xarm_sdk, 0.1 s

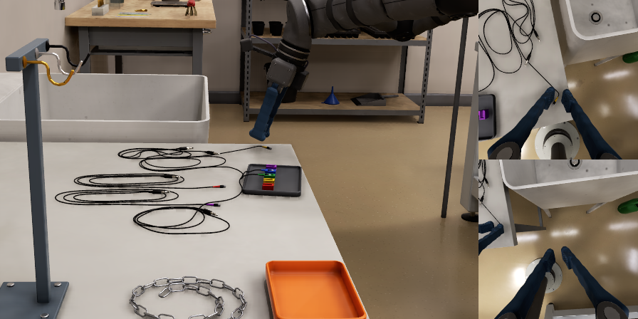R 579 -330 948, 18 0 -98, 1 -100 0, 15. L 668 -137 856, 31 -14 -94, -40 -92 0, 16. Camera 876 1293 1231, -11 -95 -29, -99 11 2
right.set_servo_cartesian([578.9, -329.9, 948.5, 180.0, -10.1, 0.4])
right.set_gripper_position(103)
left.set_servo_cartesian([668.3, -136.7, 856.1, -179.9, -20.1, -23.8])
left.set_gripper_position(110)

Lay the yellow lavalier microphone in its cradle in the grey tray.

right.set_servo_cartesian([578.9, -330.1, 948.4, 180.0, -10.1, 0.4])
left.set_servo_cartesian([668.3, -137.6, 836.8, -179.9, -20.1, -23.3])
